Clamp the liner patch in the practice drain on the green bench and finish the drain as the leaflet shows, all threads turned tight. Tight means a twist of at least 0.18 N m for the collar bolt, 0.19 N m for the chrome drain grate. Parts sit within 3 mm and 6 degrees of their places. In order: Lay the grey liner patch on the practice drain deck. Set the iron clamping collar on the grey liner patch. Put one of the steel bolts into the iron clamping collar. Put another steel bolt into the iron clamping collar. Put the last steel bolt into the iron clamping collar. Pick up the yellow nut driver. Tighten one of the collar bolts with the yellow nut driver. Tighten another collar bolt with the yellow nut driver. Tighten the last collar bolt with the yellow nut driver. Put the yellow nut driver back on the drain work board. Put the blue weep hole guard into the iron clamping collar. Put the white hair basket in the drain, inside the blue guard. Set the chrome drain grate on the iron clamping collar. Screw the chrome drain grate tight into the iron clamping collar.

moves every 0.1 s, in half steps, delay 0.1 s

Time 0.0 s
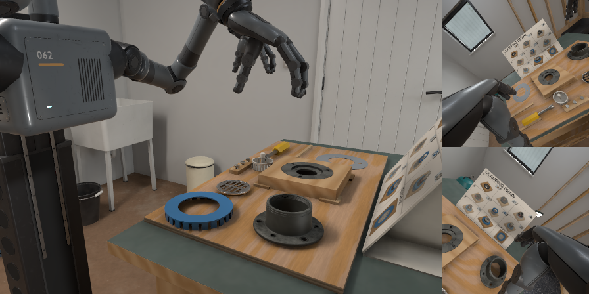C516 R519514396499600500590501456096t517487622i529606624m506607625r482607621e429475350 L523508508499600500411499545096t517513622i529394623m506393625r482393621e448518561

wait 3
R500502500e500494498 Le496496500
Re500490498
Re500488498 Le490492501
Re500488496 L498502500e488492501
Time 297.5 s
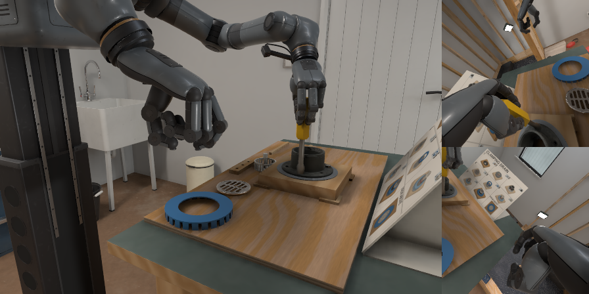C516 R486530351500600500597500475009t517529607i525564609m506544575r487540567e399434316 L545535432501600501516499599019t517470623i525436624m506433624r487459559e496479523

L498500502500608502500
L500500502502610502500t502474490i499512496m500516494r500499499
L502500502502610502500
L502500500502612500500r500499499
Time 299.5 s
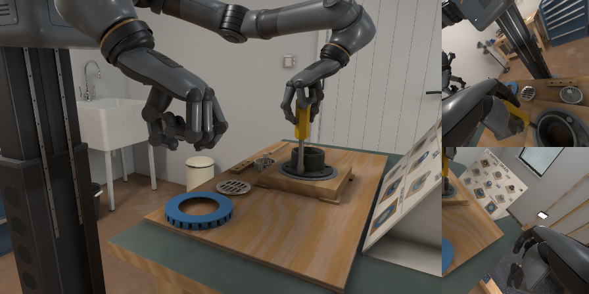C516 R486530350500600500597500475009t517529607i525564609m506544575r487540567e399434316 L545535432500600500594500535027t516474623i525432624m506429625r486457556e508475497

L498500502498392500500t500502500i500499500m500499500r500500501
L496500502498382500500t500502500m500501500
L496498500498382500500r500501502e456502604
L498498496498388500500r500502504
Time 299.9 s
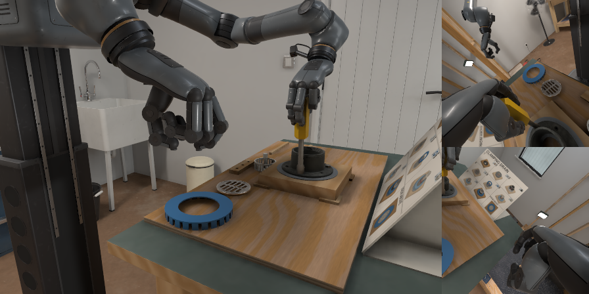C516 R486530351500600500597500475009t517529607i525564609m506544575r487540567e399434316 L545535433501600501538498592031t516477623i526431624m506428625r487458557e500477518

L499500494498394500500t501501500i500499500r500503504e454510568
L499500494496398500500r500501506e442550543
L500500496496396500500i500498501r500500505e439568525
L502500498498390498500r500500504
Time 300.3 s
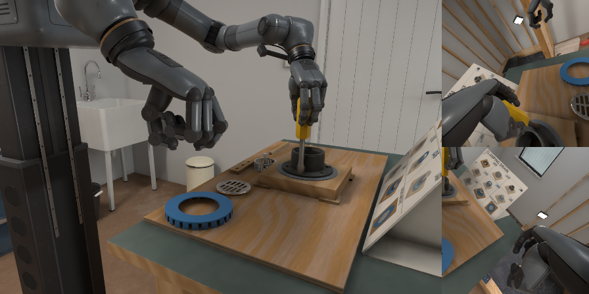C516 R486530351500600500597500475009t517529607i525564609m506544575r487540567e399433316 L545535432499600501464499593032t517478623i526429624m506428625r487460564e489485528

L502498498498386498500
L502498496498384498500r500500501
L504500496498380498500r500500501
L504500496500380498500
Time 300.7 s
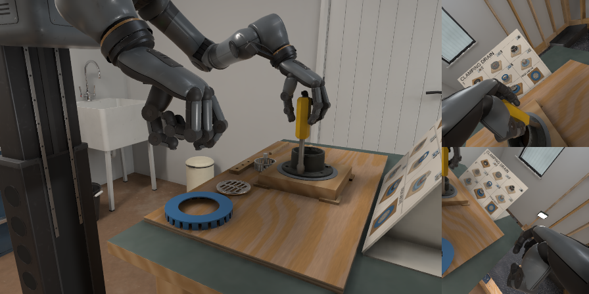C516 R486530351500600500597500475009t517529607i525564609m506544575r487540567e399434316 L545535431499600499406499535032t517477623i526428625m506428625r487460566e482499519

L504498496500380498500
L502498498502412498500
L498500498502458498500
hold
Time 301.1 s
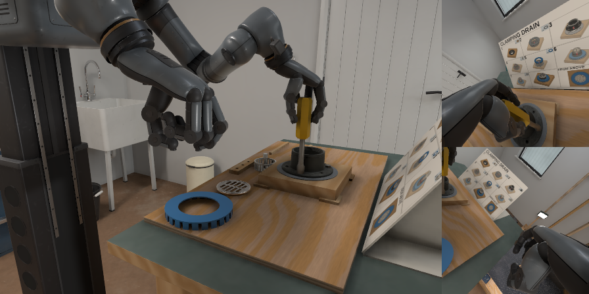C516 R486530350500600500597500475009t517529607i525564609m506544575r487540567e399434316 L546535430500600500403500474032t517477623i526428625m506428625r487460566e482507503

L500498502
hold
hold
hold
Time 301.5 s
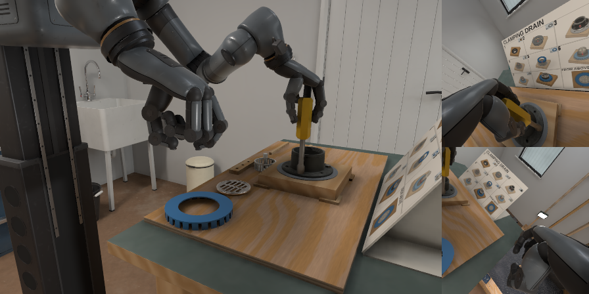C516 R486530351500600500597500475009t517529607i525564609m506544575r487540567e399434316 L546534431501600500404501474032t517477623i526428625m506428625r487460566e482507502

L500500500500502500500t500496501i499506500m500506500
L500500500500506500500t500491501
L500500502500514500500t500496501i499507500m500506500
L498500502500528500500t500499500i500503500m500501500
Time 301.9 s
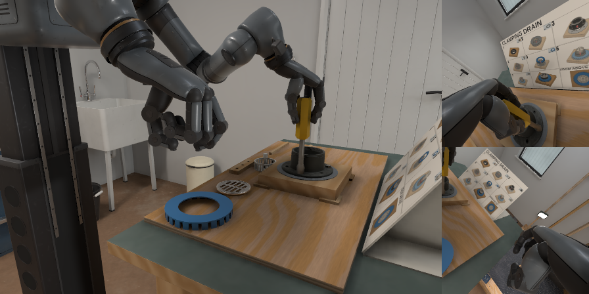C516 R486530351500600500597500475009t517529607i525564609m506544575r487540567e399434316 L546535430501600500402501479024t517474624i525433625m506432625r487460566e482507504

L498502502502560500500t501489496i499507498m500507497r500500499
L498502500502592500500t502477492i499511496m500511495r500500497e502464587
L498500502500606500500t502475491i499512496m500513495
L498500504500608500500t502476491i499511496r500500497
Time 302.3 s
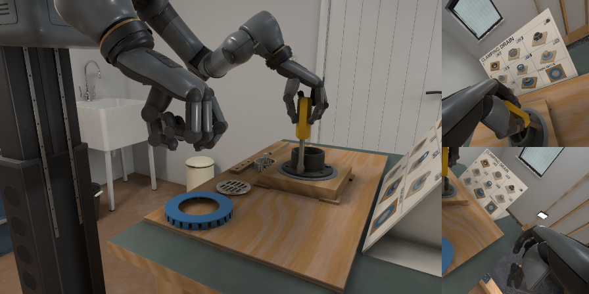C516 R486530351500600500597500475009t517529607i525564609m506544575r487540567e399434316 L545535431500600501407500536019t517471623i525437624m506434625r487460564e482500519

L496500502500610500500t502475491i499512496m500514494r500500497
L496500500500610502500
L498502502502606502500t501476491i499511496r500500497
L498502502502604500500t501478492i499510496m500513495r500500497
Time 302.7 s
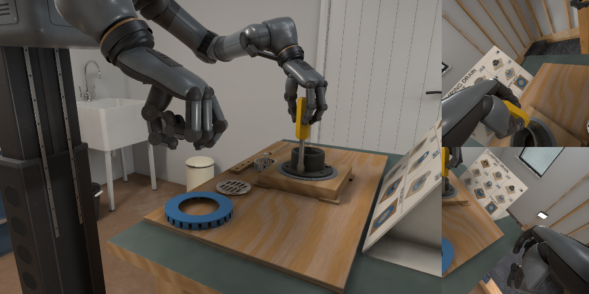C516 R486530351500600500597500475009t517529607i525564609m506544575r487540567e399434316 L545535431500600501460499592019t517471623i525437624m506434624r487460561e489485528

L498502504500608502500
L500500504500610502500
L500500502500610502500i499509497m500512495r500499499
L500500502500610502500
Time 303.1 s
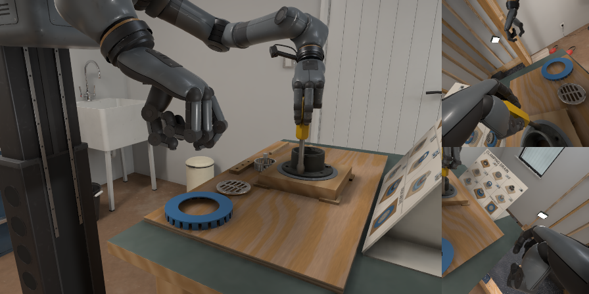C516 R486530351500600500597500475009t517529607i525564609m506544575r487540567e399434316 L545535432501600500537499593019t517471623i525437624m506434624r487460558e499479518

L500500502502610502500
L500498502502610502500t501477492m500513495r500499499
L500500502502610500500
L502498500504604500500e525470406
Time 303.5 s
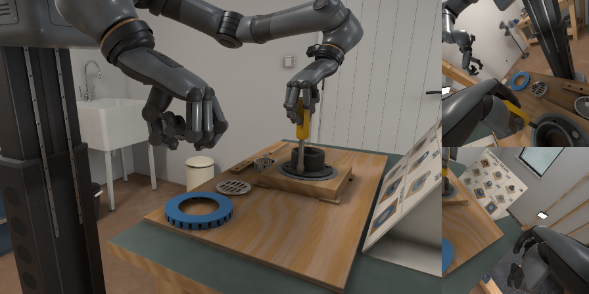C516 R486530351500600500597500475009t517529607i525564609m506544575r487540567e399434316 L545535432501600499592500539019t517471623i525437624m506434624r487458557e507476498

L500498500504570500500i499510497r500499499
hold
L500498502502506500500
hold
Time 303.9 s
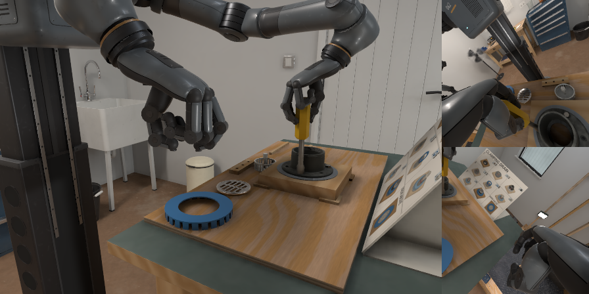C516 R486530351500600500597500475009t517529607i525564609m506544575r487540567e399434316 L545535432500600500600500509019t517471623i525437624m506433624r486457556e509474490

hold
L498498500500498500500t501482495i499507498m500511496
L498500500500494500500t500493498i500503499m500504498
L498500500500490500500t500501500i500499500m500499500
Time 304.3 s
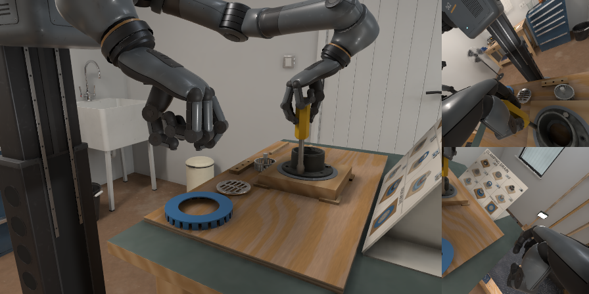C516 R486530351500600500597500475009t517529607i525564609m506544575r487540567e399434316 L545535433500600500599500511020t516472623i525437624m506433625r486457556e509474491

L498500500500486500500t500501500m500499500
L500500502500474500500t500501500i500498500m500499500
L500500502500456500500t500502500i500498500m500498500
L498500500498424500500t501504500i501494500m500496500r500500501e485510571
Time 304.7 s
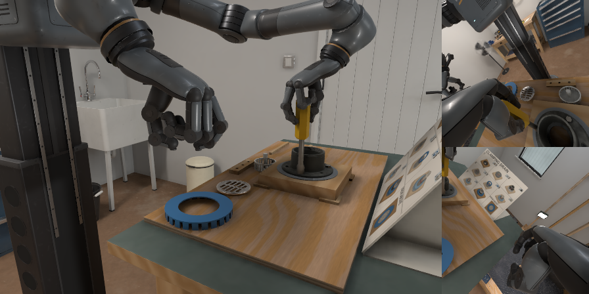C516 R486530351500600500597500475009t517529607i525564609m506544575r487540567e399434316 L545535432501600501595499530024t516474623i525435624m506431625r486457556e508475495

L496500500498398500500t501505500m500496500r500501505
L496498500498386500500i500495500m500498500r500503507
L496500500498380500500t500501501m500501500r500502507
L498500498496384500500m500501500r500501505e455498596
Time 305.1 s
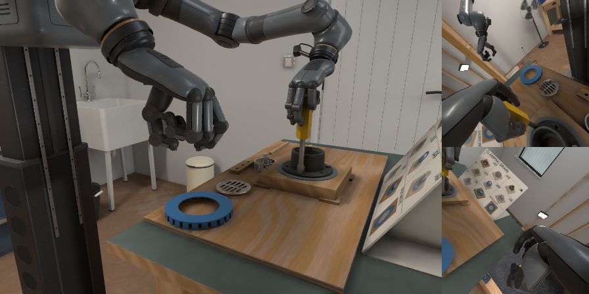C516 R486530351500600500597500475009t517529607i525564609m506544575r487540567e399434316 L545535432500600502544498590034t517479623i526429624m506428625r487460563e501478516

L498500496496390500500t500499500r500500503e452502580
L498500496496396500500r500500502e451526554
L500500496498398500500
L500498496498398498500e457550514
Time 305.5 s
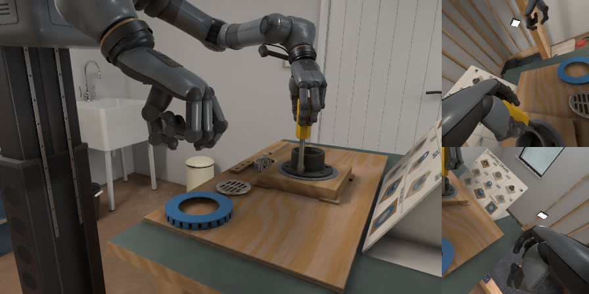C516 R486530351500600500597500475009t517529607i525564609m506544575r487540567e399434316 L545535432499600501477499597032t517478623i526428624m506428625r487460566e493479527

L502498496498392498500
L502500496498386498500
L504498496498384498500
L504500496498380498500
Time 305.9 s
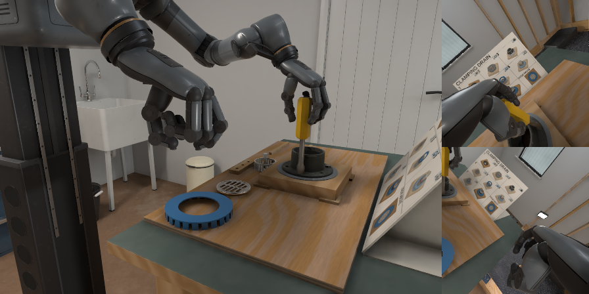C516 R486530351500600500597500475009t517529607i525564609m506544575r487540567e399433316 L545535431499600500415499552032t517478623i526428624m506428625r487460566e485492526

L504500496500380498500
L500498496500398498500
L498498498502444498500
hold
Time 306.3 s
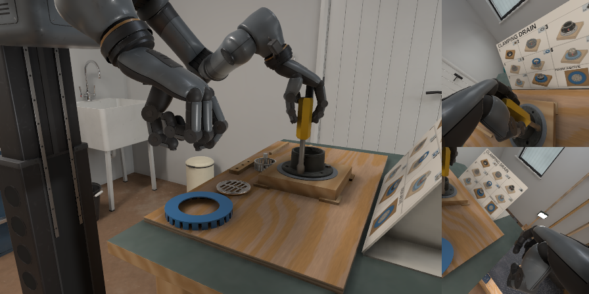C516 R486530351500600500597500475009t517529607i525564609m506544575r487540567e399433316 L546535430500600499402500478032t517478623i526428624m506428625r487460566e483505507

L500500504502498500500
hold
Lt500499500m500502500
Lt500496500i499506500m500505500
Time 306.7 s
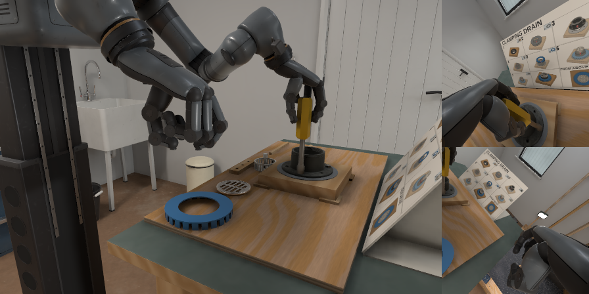C516 R486530351500600500597500475009t517529607i525564609m506544575r487540567e399433316 L546534431500600500403500476032t517478623i526428624m506428625r487460566e483505504

L500500498500504500500i499509500m500505500
L500500498500512500500t500496500i500504500m500505500
L500500502500524500500t500499500i500501500m500506500
L498502504502554500500t501492498i500502499m500504498e503478556
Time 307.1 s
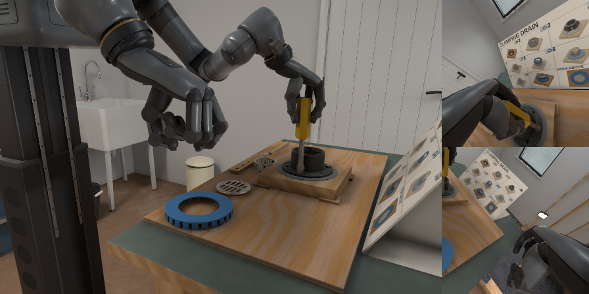C516 R486530351500600500597500475009t517529607i525564609m506544575r487540567e399434316 L546534430500600500402500482024t517475624i525434624m506433625r487460566e483505505

L498502502502586500500t501483495i499507498m500507496r500500497
L498502502500604500500t501478493i499510497m500509495
L496500502500608500500t501477493i499510497m500511495r500500497e509438581
L496500502500608500500t502476492i499512497m500513495r500500497
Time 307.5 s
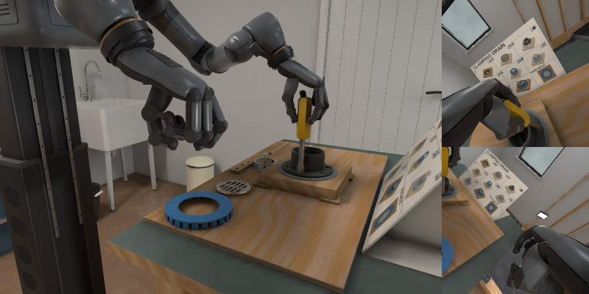C516 R486530351500600500597500475009t517529607i525564609m506544575r487540567e399434316 L545535431500600501415500552020t518471623i525436624m506434624r487460563e485495523

L496502500500608500500t502473490i499513496m500515494r500500497
L498502502500606500500t502472489i499514496m500516494r500500497
L498502504502602502500r500500497
L500502504502602502500
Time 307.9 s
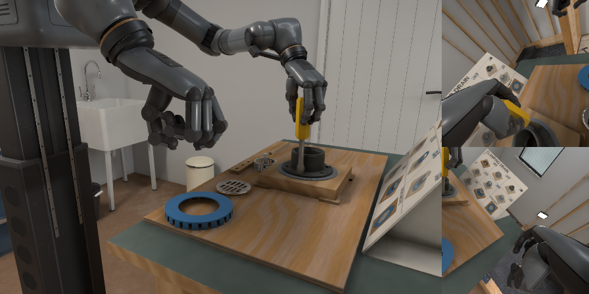C516 R486530351500600500597500475009t517529607i525564609m506544575r487540567e399434316 L545535431501600501465500594019t518471623i525436624m506434624r487460560e490483529

L500502502500604502500
L498502502500604502500t502475491i499512496m500514494r500499498
L498500504502608502500t501477491i499511496
L500500504502610502500t501478492m500513494r500499499
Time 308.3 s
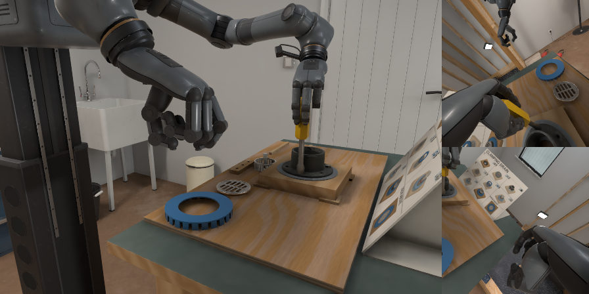C516 R486530351500600500597500475009t517529607i525564609m506544575r487540567e399434316 L545535432501600500547499588019t517471623i525436624m506434624r487459557e501477516

L502500500502610502500i499510497m500513495r500498499
L502500500502608500500
L502500500502608500500
L502500502502586500500
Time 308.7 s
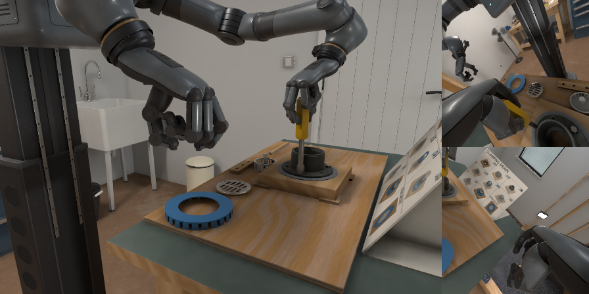C516 R486530351500600500597500475009t517529607i525564609m506544575r487540567e399434316 L545535432501600499593500538019t517471623i525436624m506434624r486457556e507476501

L500500500504544500500
L500500502502512500500
hold
L500500502
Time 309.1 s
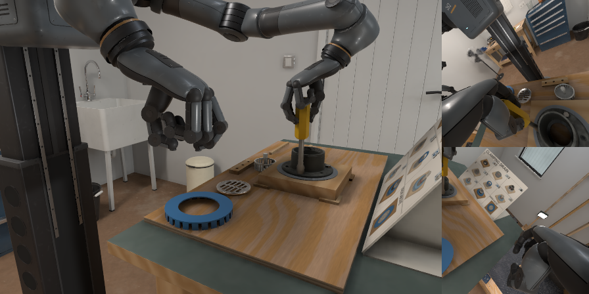C516 R486530351500600500597500475009t517529607i525564609m506544575r487540567e399434316 L546535432500600500600500509019t517471623i525436624m506434624r486457556e509474490

Lt501489497i500505499m500507498
L498500498502498500500t501500500i500501500m500501500
L498500498502494500500t500501500i500499500m500499500
L498500500500488500500t500501500i500498500m500498500
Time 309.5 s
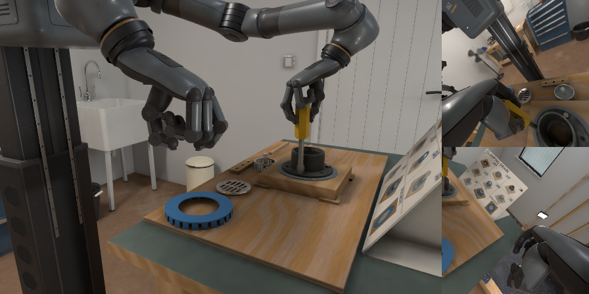C516 R486530351500600500597500475009t517529607i525564609m506544575r487540567e399434316 L545535432500600500599500511023t517473623i525435624m506433625r486457556e509474491

L500500502498478500500t500501500i500497500m500498500
L500500502498466500500t500502500i500497500m500497500
L500500502500442500500t500504500i500497500m500496500
L496500500500410500500t500503500m500498500e480512583
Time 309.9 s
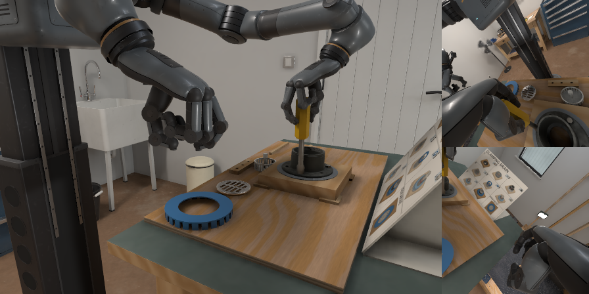C516 R486530351500600500597500475009t517529607i525564609m506544575r487540567e399434316 L545535432501600500593499537028t517475623i525432624m506429625r486457556e507476497

L496500500498390500500i500498500r500501502
L496500500498382500500
L498498500498382500500i500498500r500501505
L498498498496386500500r500502506
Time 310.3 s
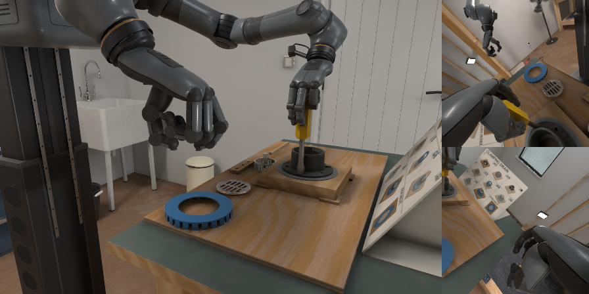C516 R486530351500600500597500475009t517529607i525564609m506544575r487540567e399434316 L545535432500600502535498594031t517477623i526430625m506428625r487458559e499478519

L498500496496392500500r500501506e450516568
L499500494496396500500t500501501r500501505e452532544
L501500494498398498500
L502500496498396498500e460558500
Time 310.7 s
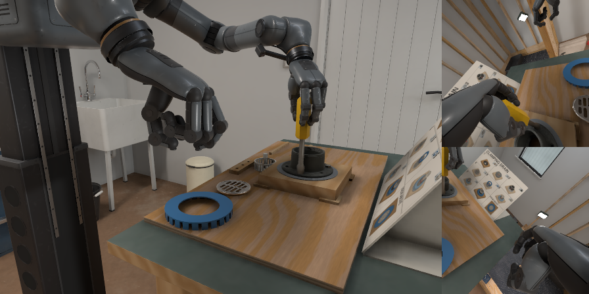C516 R486530351500600500597500475009t517529607i525564609m506544575r487540567e399434316 L545535432499600501468499595032t517478623i526429625m506428625r487460565e492481528

L502500496498390498500
L502498496498384498500
L504498496498382498500
L504500498500380498500
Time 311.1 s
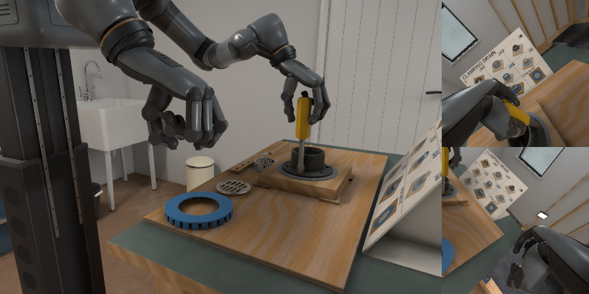C516 R486530351500600500597500475009t517529607i525564609m506544575r487540567e399434316 L545535431499600499405499532033t517478624i526429625m506428625r487460566e483499520

L504500498500384500500
L502498498500420498500
L498498498502466498500r500500501
hold
